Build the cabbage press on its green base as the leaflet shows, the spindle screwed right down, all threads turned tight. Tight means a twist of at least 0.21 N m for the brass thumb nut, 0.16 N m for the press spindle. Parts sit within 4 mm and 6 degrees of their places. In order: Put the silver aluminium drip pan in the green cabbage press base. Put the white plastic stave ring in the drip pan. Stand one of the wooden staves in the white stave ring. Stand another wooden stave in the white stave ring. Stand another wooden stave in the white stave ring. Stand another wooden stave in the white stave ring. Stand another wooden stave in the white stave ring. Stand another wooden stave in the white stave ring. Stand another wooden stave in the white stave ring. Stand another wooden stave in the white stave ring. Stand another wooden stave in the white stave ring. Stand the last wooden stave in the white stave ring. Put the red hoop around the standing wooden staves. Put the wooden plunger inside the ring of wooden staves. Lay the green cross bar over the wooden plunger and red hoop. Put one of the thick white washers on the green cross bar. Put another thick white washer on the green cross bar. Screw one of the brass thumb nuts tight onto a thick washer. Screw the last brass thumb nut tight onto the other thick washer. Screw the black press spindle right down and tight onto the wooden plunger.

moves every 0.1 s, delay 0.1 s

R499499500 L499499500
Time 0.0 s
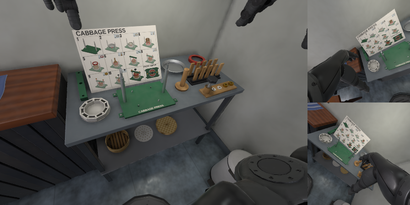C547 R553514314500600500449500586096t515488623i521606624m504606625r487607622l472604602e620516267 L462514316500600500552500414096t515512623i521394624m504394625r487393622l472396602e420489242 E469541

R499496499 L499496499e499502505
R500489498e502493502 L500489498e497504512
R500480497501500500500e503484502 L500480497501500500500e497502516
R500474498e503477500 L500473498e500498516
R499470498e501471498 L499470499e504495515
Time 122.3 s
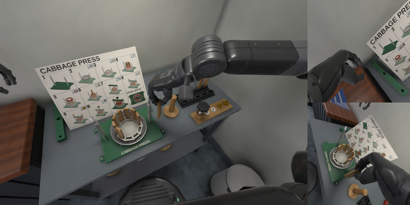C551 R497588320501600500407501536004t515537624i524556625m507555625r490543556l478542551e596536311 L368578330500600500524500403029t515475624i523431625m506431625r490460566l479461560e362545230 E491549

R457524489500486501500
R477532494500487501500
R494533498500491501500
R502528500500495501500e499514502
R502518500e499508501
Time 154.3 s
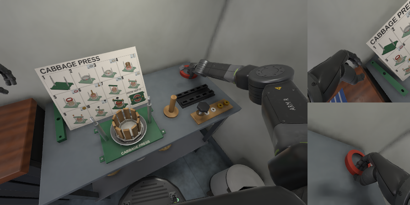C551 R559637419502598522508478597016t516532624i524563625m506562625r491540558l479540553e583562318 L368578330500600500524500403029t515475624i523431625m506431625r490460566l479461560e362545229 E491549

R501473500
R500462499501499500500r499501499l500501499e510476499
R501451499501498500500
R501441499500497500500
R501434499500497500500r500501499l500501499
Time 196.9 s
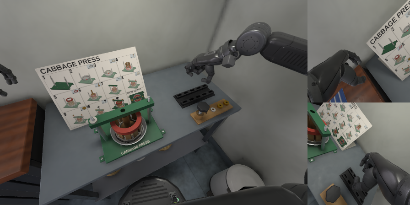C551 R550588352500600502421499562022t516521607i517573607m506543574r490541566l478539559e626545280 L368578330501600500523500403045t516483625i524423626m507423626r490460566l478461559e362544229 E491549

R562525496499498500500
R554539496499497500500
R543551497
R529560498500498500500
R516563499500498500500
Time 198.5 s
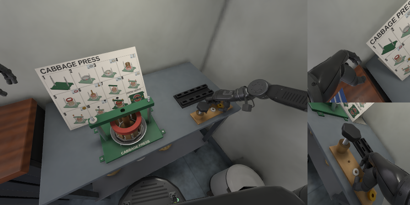C551 R580635350499600501418498557022t516521607i517573607m506543574r490541566l478539559e629555274 L368578330500600500523500403045t516483625i524423626m507423626r490460566l478461559e361544229 E491549

R499499500
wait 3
R499505500e499498503
R499511501e497500507
R500513501500499500500
R500512500
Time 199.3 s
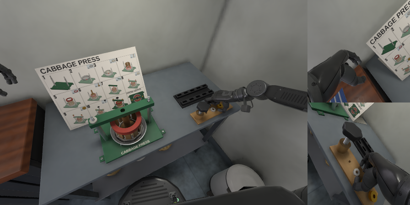C551 R579638351499600501418498557022t516521607i517573607m506543574r490541566l478539559e628555276 L368578330500600500523500403045t516483625i524423626m507423626r490460566l478461559e361544230 E491549

hold
hold
hold
Rt501503500i500498500
Rt501505500i500495500
hold
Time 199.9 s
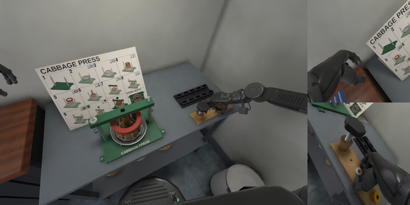C551 R579640351499600501417498556021t516522606i517572607m506543574r490541566l478539559e628556277 L368578330500600500523500403045t516483625i524423626m507423626r490460566l478461559e362544230 E491549

R500500500i501495500
Ri500495500
Rt500502500
Rt500503500i500495500
Rt501504500i501495500
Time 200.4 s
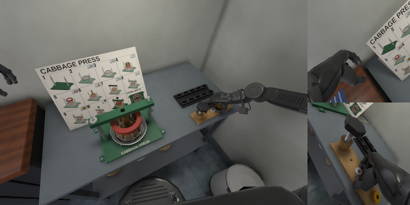C551 R579640351499600501417498556013t517526606i518565608m506543574r490541566l478539559e628556277 L368578330500600500523500403045t516483625i524423626m507423626r490460566l478461559e362544230 E491549

Rt500502500i500498500
Rt500501499i500499499m500500499r500500499
Rt500504498i500497498m500500497r500500497l501500498
Ri501496498
Rt501504499i501495499m500500497r500500497l501501497
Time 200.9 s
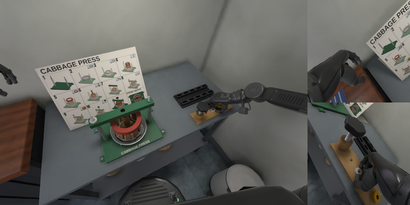C551 R579640351499600501417498556010t517528606i518563607m506543572r490541564l479539558e628556277 L368578330500600500523500403045t516483625i524423626m507423626r490460566l478461559e361544230 E491549

Ri501494498m500500497r500500497
Rm500500497l500500498
Rm500500497r500500497l500500498
hold
Rm500500497r500501497l500501498
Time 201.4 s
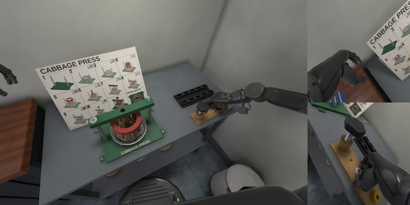C551 R579640351499600501417498556010t517529607i518563608m506543568r490541560l479540554e628556277 L368578330500600500523500403045t516483625i524423626m507423626r490460566l478461559e362544230 E491549

R500497499
R500490499m500500497r500501497l500501498
R500479500
R500469500
R500459500t499504498i501495498m500501498r499501499l500501499
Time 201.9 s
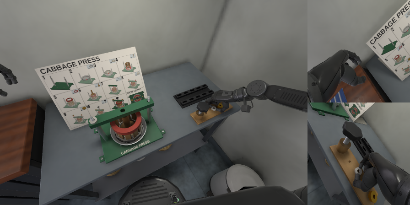C551 R579633351499600501417498556010t518528607i518563608m506543564r490542557l478541552e629554274 L368578330500600500523500403045t516483625i524423626m507423626r490460566l478461559e361544229 E491549

R500450500
R496443499
R488440497
R475445495
R461453492
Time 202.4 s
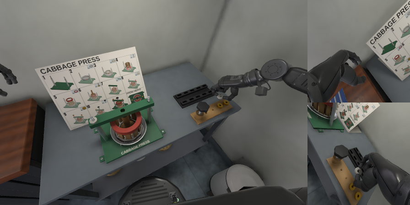C551 R575607350499600501417498556010t517529607i518563608m506544563r490542556l478542551e631550269 L368578330500600500523500403045t516483625i524423626m507423626r490460566l478461559e361544230 E491549

R450465489
R443474487e493491520
R439482486e490489526
R437487486
R437491486
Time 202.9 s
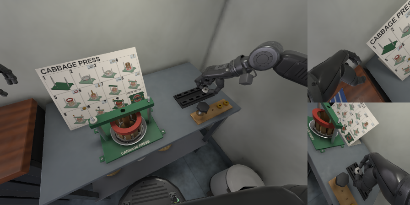C551 R547595343499600501417499556010t517529607i518563608m506544563r490542556l478542551e626546279 L368578330500600500523500403045t516483625i524423626m507423626r490460566l478461559e362544230 E491549

R437491486500501501500
R437491485e473487540
R437491485e467485542
R438491486e462486543
R442492486e459487539
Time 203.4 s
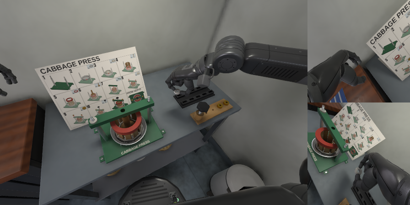C551 R516590336499600501418499557010t517529607i518563608m506544563r490542556l478542551e612540299 L368578330500600500523500403045t516483625i524423626m507423626r490460566l478461559e362544229 E491549

R447492487e459487534
R455493489
R466498492
R477503494
R488506496
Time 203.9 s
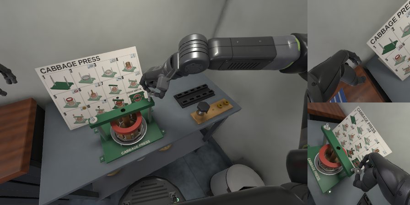C551 R496589331499600501418498557010t517529607i518563608m506544563r490542556l478542551e596536311 L368578330501600500523500403045t516483625i524423626m507423626r490460566l478461559e362544229 E491549

hold
hold
hold
R501499500
R501500500499500500500
R501503500497500499500
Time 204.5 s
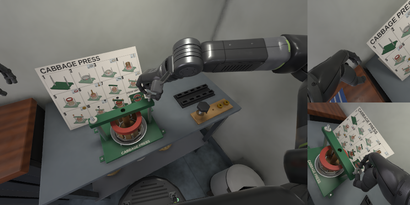C551 R494590331498600501418498557010t517529607i518563608m506544563r490542556l478542551e594536312 L368578330501600500523500403045t516483625i524423626m507423626r490460566l478461559e362544229 E491549

R501507500495500499500
R502510501496500499500
R502511500
R501513499
R501513499
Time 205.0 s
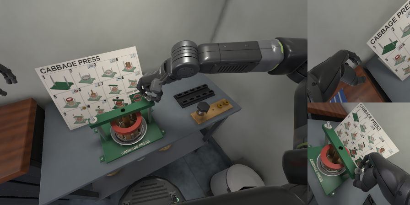C551 R494595331500600496418502557010t517529607i518563608m506544563r490542556l478542551e593539313 L368578330501600500523500403045t516483625i524423626m507423626r490460566l478461559e362544229 E491549

R501509499
hold
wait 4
R502499500
hold
hold
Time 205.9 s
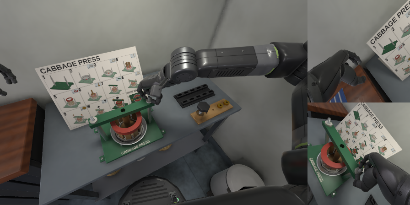C551 R494597331500600496418502557010t517529607i518563608m506544563r490542556l478542551e594540313 L368578330501600500523500403045t516483625i524423626m507423626r490460566l478461559e362544229 E491549

hold
Rt500502498i500498499
Rt501500500i500499500
Rt500499500i500501500
Rt500498500i500502500
Rt499497501i500502500
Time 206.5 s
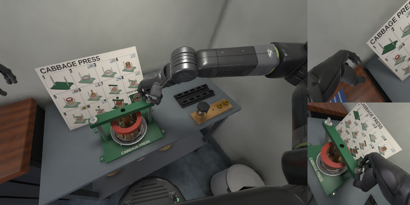C551 R494597331500600496418502557011t517528607i518564608m506544563r490542556l478542551e594540313 L368578330501600500523500403045t516483625i524423626m507423626r490460566l478461559e362544229 E491549

Rt499496501i500503500
Rt499493500i499508500m500499504r500500503l501498502
Rt500495499m500498507r500499504l500499503
Rm500498507r501497504l500499504
Rm500500506r500499505l500499502
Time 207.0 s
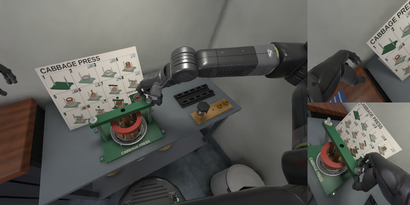C551 R494597331500600496418502557022t516521607i517573608m506543568r490542559l478541554e594540313 L368578330501600500523500403045t516483625i524423626m507423626r490460566l478461559e362544229 E491549

R502496499m500501505l501498504
R502489499r500500504e499492499
R501481499r500500502l501499503e500487498 Le500499499
R501474499r500500502
R500470499m500500501l500500502
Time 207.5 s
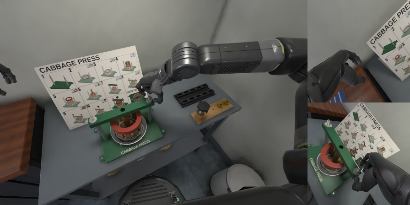C551 R495593331500600496418502557023t517520607i517573608m506543574r490540565l479539558e594536312 L368577329501600500523500403045t516483625i524423626m507423626r490460566l478461559e362543229 E491549

R501474499499500500500r500500501l500500501
R501480500
hold
hold
R501499499
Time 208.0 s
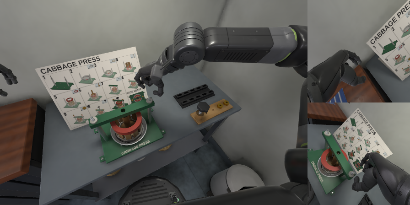C551 R494584331500600495418503557023t517520607i517573608m506543574r490540566l479539559e594533312 L368578330501600500523500403045t516483625i524423626m507423626r490460566l478461559e362544229 E491549

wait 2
Rt500499503i500503505m500500504
Rt501491512i501513514m499502520
Rt501479517i501525516m498522542
Rt497471512i504527509m500555544
Rt499478505i505514503m501554529
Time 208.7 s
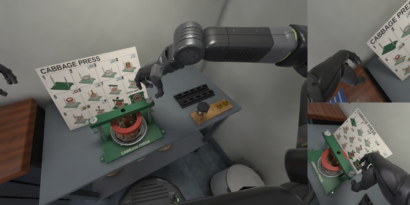C551 R494584331500600495418503557066t517500624i518599625m504564617r490540566l479539559e594533312 L368578330501600500523500403045t516483625i524423626m507423626r490460566l478461559e362544229 E491549

Rt498488499i506504500m502540508
Rt500495499i504502500m501518500
hold
hold
R513505506501499500500t500503501i500498500m500497500
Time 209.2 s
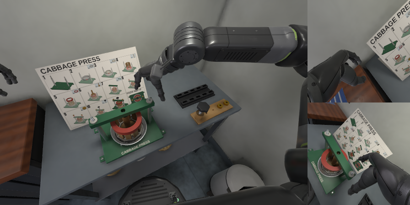C551 R494584331500600495418503557096t515487623i524604625m506606625r490540566l479539559e594533312 L368578330501600500523500403045t516483625i524423626m507423626r490460566l478461559e362544229 E491549

R525511513t500508502i500492501m500491500
R538518520500498500500t500511501i500489500m500488500
R545521524500497500500t499512501m500488500e530516481
R551524526501497500500t499511500m500488500e533515476
R554525528501497500500t500510500i500495499m500488500
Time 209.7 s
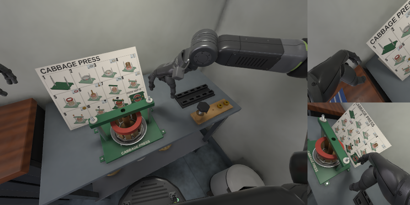C551 R512592341500600496416502554074t515502625i524592625m506591625r490540566l479539559e607540304 L368578330501600500523500403045t516483625i524423626m507423626r490460566l478461559e362544229 E491549

R556526526501497501500t500510500i500489500m500488500
R559527524501497500500t500510500i500488500m500489500
R561526521501497500500t500510500i500489500m500495500
R561525518501497500500i500495500m500496500
R562526514501497500500t500502500i500496500
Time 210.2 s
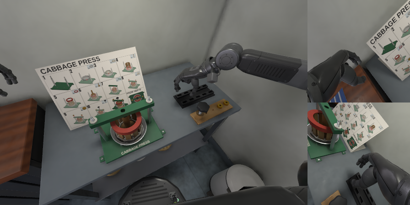C551 R540606353500600497413501549045t515516625i524577625m506577625r490540566l479539559e619549292 L368578330501600500523500403045t516483625i524423626m507423626r490460566l478461559e362544229 E491549

R562525509501497500500t500499500i500499500m500499500
R563524505501497500500t500504499i500496499m500497499r500500499l500500499e515505476
R564523502502497500500t500502500i500499500m500499500r500500501l501500500
R562523500502497500500
R558523498501497499500m500501500r500500501l500500501
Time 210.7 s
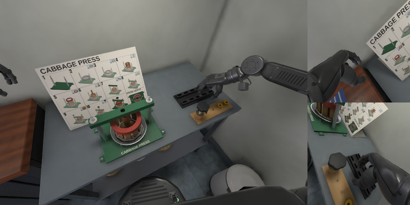C551 R571618356499600499411500545041t515519625i524575625m506575625r490540566l479539559e626553280 L368578330501600500523500403045t516483625i524423626m507423626r490460566l478461559e362544229 E491549

R550521497m500501500
R542520498500498499500
R529517499501498500500
R519515499501498500500
R509509500
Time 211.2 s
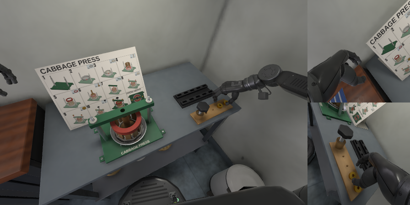C551 R589628355499600500409499542042t515518625i524575625m506575625r490540567l478539560e627555277 L368578330500600500523500403045t516483625i524423626m507423626r490460566l478461559e361544229 E491549

R503503500500499500500
hold
hold
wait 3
R498499500
hold
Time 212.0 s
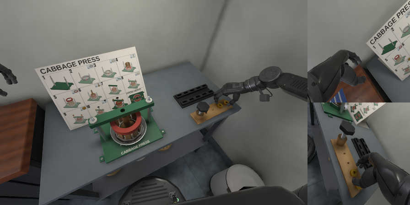C551 R590629355499600500409499541042t515518625i524575625m506575625r490540567l478539560e627556277 L368578330500600500523500403045t516483625i524423626m507423626r490460566l478461559e361544229 E491549

hold
R500500499
hold
hold
R500505500500500499500
R500511499
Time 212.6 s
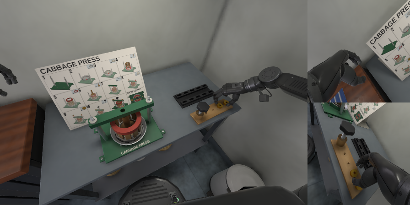C551 R590629355500600500409500541042t515518625i524575625m506575625r490540567l478539560e627556277 L368578330500600500523500403045t516483625i524423626m507423626r490460566l478461559e361544230 E491549

R500514499
R500512499t500504500i500497500m500497500
R500508500t500510500i500491500m500492500
Rt500513500i500488500m500488500
Rt500513500i500487500m500488500
